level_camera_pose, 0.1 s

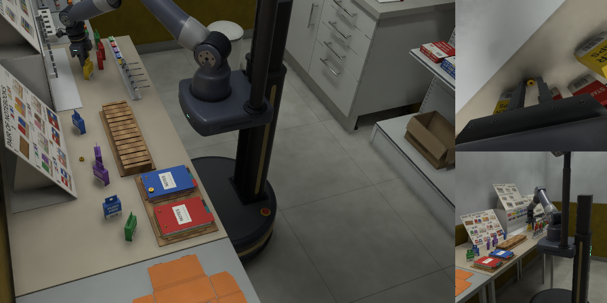R -503 1164 1730, 15 99 -1, 7 0 100, 27. Base. Camera 1182, 5 68 73, 100 -7 0
R374791682515599499507500600027 B500500500

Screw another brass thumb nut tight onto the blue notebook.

R375792683514599499507500600027
